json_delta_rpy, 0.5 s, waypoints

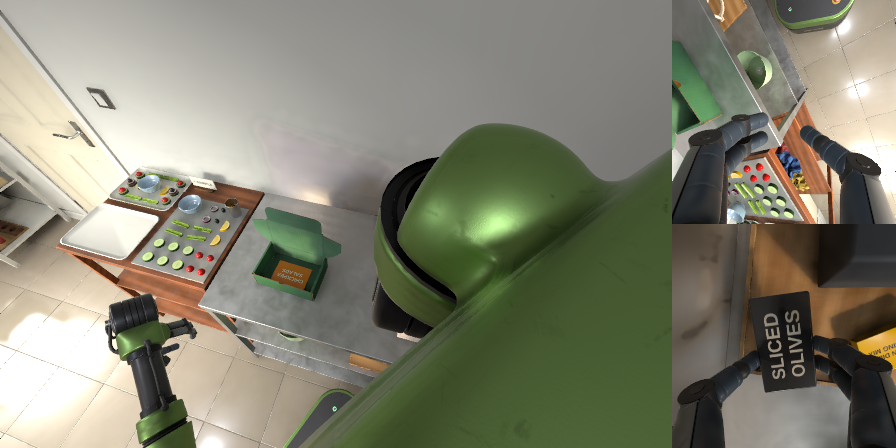R 314 -771 911, -14 -10 -99, -64 77 1, 51, tips 0 -32 144, 12 36 147, -12 37 146. L 549 54 1034, 2 -31 -95, 15 94 -30, 34, tips 0 26 145, 12 -25 147, -12 -25 147. Base. Head -50 52. Camera 83 -62 1835, 39 -47 -79, -77 -64 0

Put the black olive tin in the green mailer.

{"right": {"position": {"x": 39.7, "y": 75.2, "z": 106.2}, "rotation": {"roll": 3.0, "pitch": 2.2, "yaw": 13.9}, "grip": 0.29, "thumb": {"thumb_x": 0.0, "thumb_y": 30.4, "thumb_z": -10.7}, "index": {"index_x": 0.0, "index_y": -32.0, "index_z": -9.0}, "middle": {"middle_x": 0.0, "middle_y": -21.9, "middle_z": -4.1}}, "left": {"position": {"x": -0.5, "y": 1.3, "z": 0.1}, "rotation": {"roll": -0.1, "pitch": 0.0, "yaw": 0.0}, "thumb": {"thumb_x": 0.0, "thumb_y": 0.1, "thumb_z": -0.3}, "index": {"index_x": 0.0, "index_y": -0.3, "index_z": -0.1}, "middle": {"middle_x": 0.0, "middle_y": 0.2, "middle_z": -0.1}}, "base": {"forward": -0.2, "left": 0.0, "turn_left": 0.0}}
